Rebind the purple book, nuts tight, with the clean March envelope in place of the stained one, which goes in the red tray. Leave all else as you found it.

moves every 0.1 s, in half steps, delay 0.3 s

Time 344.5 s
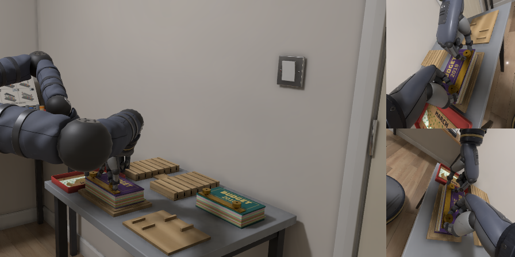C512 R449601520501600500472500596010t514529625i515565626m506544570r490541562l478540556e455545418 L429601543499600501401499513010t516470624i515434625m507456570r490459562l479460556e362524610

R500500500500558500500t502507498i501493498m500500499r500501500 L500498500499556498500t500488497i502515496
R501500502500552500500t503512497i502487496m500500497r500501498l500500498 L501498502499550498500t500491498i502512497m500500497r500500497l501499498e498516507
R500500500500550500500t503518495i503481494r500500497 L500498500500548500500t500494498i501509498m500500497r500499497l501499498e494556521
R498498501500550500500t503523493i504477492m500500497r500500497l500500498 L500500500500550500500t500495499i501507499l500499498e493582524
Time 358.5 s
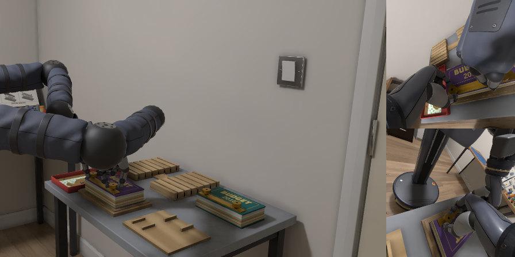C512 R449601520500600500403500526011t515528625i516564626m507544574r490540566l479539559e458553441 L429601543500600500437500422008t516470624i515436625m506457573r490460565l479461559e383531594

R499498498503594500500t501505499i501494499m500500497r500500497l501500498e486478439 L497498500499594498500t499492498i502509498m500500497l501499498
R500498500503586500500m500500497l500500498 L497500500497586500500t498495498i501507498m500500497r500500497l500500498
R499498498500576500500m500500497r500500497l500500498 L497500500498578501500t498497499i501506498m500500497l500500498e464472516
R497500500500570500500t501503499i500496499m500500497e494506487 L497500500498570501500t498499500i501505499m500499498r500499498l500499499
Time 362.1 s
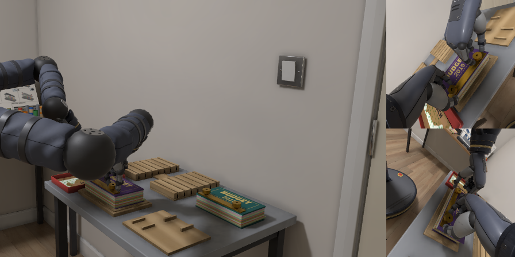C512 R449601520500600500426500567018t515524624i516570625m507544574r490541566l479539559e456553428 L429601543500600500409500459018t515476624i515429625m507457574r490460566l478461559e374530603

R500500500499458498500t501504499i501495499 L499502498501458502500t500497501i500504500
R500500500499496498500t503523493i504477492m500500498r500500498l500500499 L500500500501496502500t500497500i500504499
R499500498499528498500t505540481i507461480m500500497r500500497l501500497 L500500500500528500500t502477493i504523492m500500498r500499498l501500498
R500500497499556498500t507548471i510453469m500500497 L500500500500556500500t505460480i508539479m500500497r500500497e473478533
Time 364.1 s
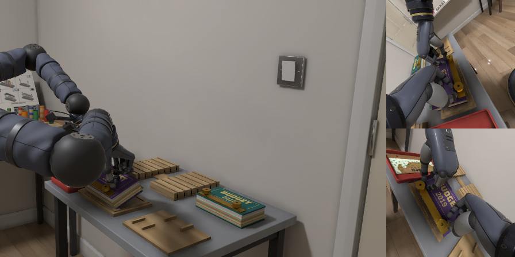C512 R449601520501600500542500591002t510533623i517557623m506543569r490540562l478540556e454553418 L429601542500600500434500575007t516469624i516438625m506456568r490459561l478460555e360526612

R488508502498592501500t515486503i496517504m500500502r500500502 L500504503500592500500t497502500i500501500m500500502l501500502
R485508504498590501500t519484502i496519503m500500502r500500502l501500501e509524596 L500502500500590500500t496503500i500499500m500500502
R482508507498564501500t523476502i497524502m500500502 L497502503500564500500t496508499i500495499m500500502
R480508511500530500500t526473502i497523501l501499501 L494502505500530500500t496509499i500494499m500500502l500501501
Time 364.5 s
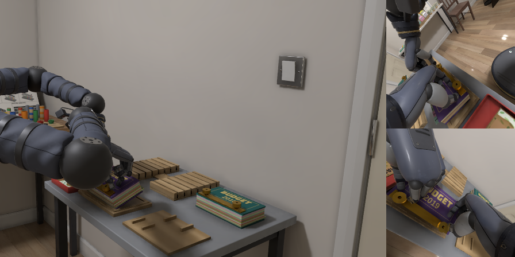C512 R451600519500600500578500562004t505532623i516558624m506543571r490540564l478540558e455556426 L429601542500600501475500597010t518471625i515434626m506456571r490459564l478460558e362540612

R479506515t528470502i498520500
Rt521482500i500501499 Lt501501500i500499500
R498500504t494507500i502489499 L501500502500500500500t502498501
Rt487514501i502487500 L503500495
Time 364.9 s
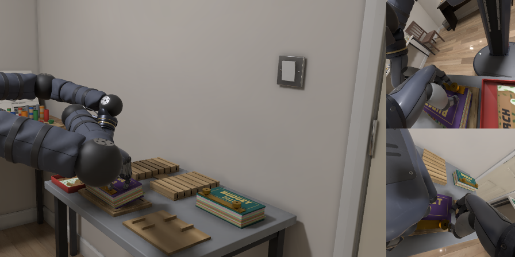C512 R449601519500600500598500522031t520516625i513582626m506543574r490540566l479539559e456560440 L429601542500600500520500598021t513478624i515429625m506457574r490460566l479461559e370545606

R502500496t487514500i502491500 L502500496i500501500
R500500497500502500500
Ri500498500 Lt500499500
R500500500 L498500501
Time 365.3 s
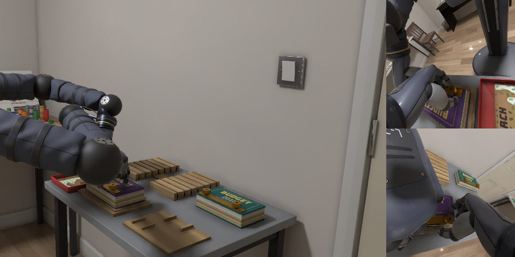C512 R449601520500600500598500521028t522516625i514575625m506543574r490540566l479539560e457560441 L429601543500600500520500598020t515478624i515429625m506457574r490460566l478461560e370545606

R500500500
hold
hold
R500500500500476500500 L501500502500478500500
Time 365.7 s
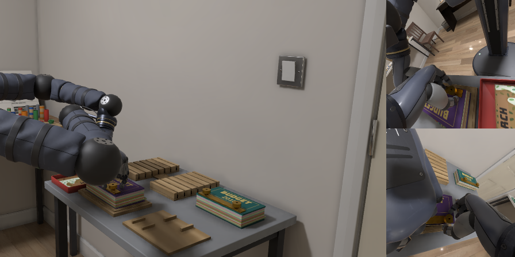C512 R449601520500600500598500520019t516523624i515571626m506543574r490540566l479539560e456560441 L429601543500600500520500598019t515477625i515429625m506457574r490460566l478461560e370545606

R500500500500450500500 L501500502500452500500
R499498498500428500500 L501500502500428500500e453480534
R497498500501412502500 L500498500500412500500
R500498500501416502500e489472421 L499498498500416500500e459444523
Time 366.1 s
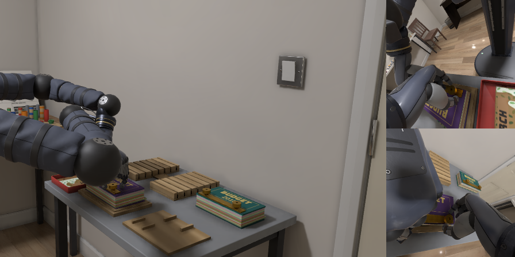C512 R449602520500600499595500532019t516523624i515571626m506543574r490540566l479539560e456560439 L429601543500600500509500600019t515477625i515429625m506457574r490460566l478461560e369545607

R502498499503428500500 L499500498500428500500
R502498499503434500500 L500500500500434500500
R500500500500436500500e495474468 L500500500499436498500e493448498
R500500500500440500500 L499498498499440498500e502448490
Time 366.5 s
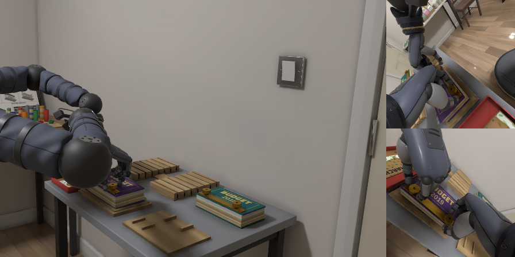C512 R449601520500600499556500583019t516523624i515571626m506543574r490540566l479539560e454554421 L429601543500600501447499585019t515477625i515429625m506457574r490460566l478461560e359534614

R500500500500442500500 L499500498498442501500
R502500499501442502500 L500500500498440501500
R500500500501434502500 L501500502500434500500
R500500500500424500500 L501500502500424500500
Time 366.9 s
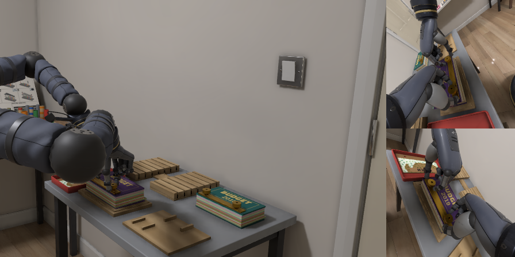C512 R449601520500600499520501598019t516523624i515571626m506543574r490540566l479539560e454550417 L429601543500600501419500558019t515477625i515429625m506457574r490460566l478461560e359526613

R500500500500416500500 L502500499500416500500e543520477
R500500500500406500500 L502500499500404500500
R500500500500394500500 L503500500500394500500e576514445
R498500501501390502500 L503500500501390502500
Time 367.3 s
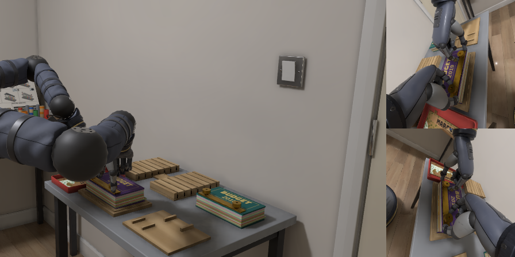C512 R449601520500600499469501595019t516523624i515571626m506543574r490540566l479539560e454550418 L429601543500600500401500510019t515477625i515429625m506457574r490460566l478461560e361529612

R498500501501390502500t499503500i500494500 L500500500501390502500t500495500i500504500e578520428
R497500500500398500500 L499502498501398502500
R500498500499414498500t500504500 L499500498501414502500t500495500i500504500e551510440
R500498500499446498500t500504500 L497500500501448502500t500499500i500501500e531490459
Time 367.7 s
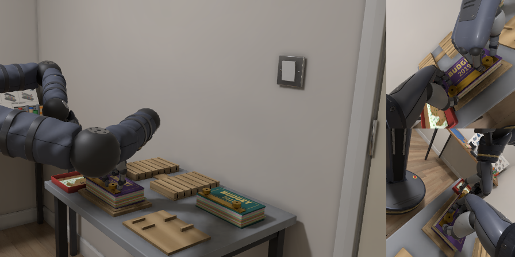C512 R449601520500600500412500548019t516523624i515571626m506543574r490540566l479539560e457553432 L429601543500600499421500438019t515477625i515429625m506457574r490460566l478461560e376533602

R500500500499484498500t501505499i501492498 L498500501501484502500t502484495i502515496m500500499r500500499l501500499
R499502498500520500500t501518495i503479493m500501498r500500498l500501498 L500500500501518502500t504466486i505531487m500500497r500500497l501500497e494484508
R500500500500548500500t502522492i504475490m500500497r500500497l501500497 L500500500500546500500t506456476i508540477
R500500500499574498500m500500497l501500497 L500500500500574500500t504465483i506533483m500500497r500500497l501500497
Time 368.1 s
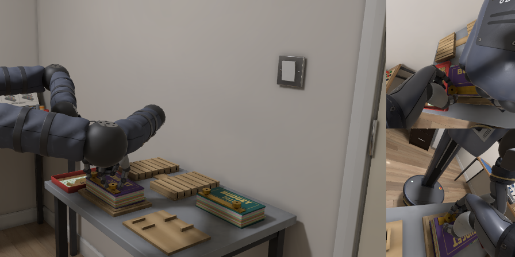C512 R449601520500600500400500498011t515528624i515565626m506543574r490540566l479539560e458553448 L429601543500600500461500408010t515471624i516435625m506457574r490460566l479461559e386535590

R499500498499592498500i504479492m500500497r500500497l501500498 L502498496497594500500t505474489i505528488m500500497r500500497l501499497
R496500501502604499500t503525491i502487496m500500497r500500497l501500498e489496405 L501498494500606500500t505492497i502513494m500500497
R500500500502608499500t500490504i497516506m500499503r500500502l500500502 L499498498500608500500t504520507i497486505m500501503r500500504l500500502
R500500500503600500500t499490504m500500505r500501504l500499503 L497498500499602498500
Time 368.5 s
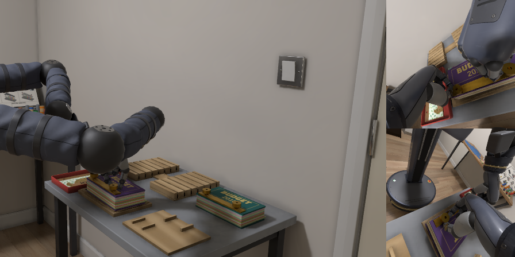C512 R449601520500600499407501538000t516538621i518548620m506543571r490540563l479539557e458554440 L429602543500600500428500430000t511451617i518450620m507457571r490460562l479461556e382532595

R498498501503576500500m500500502 L498498501499576498500i498488504m500500505r500499504l500501503e445490537
R497498500501538502500m500501502r500500502l500500502 L500500503499538498500i499495501m500499502r500500502l500500502
Rt501498500 Ll500500502
Rt501498500 L500500500
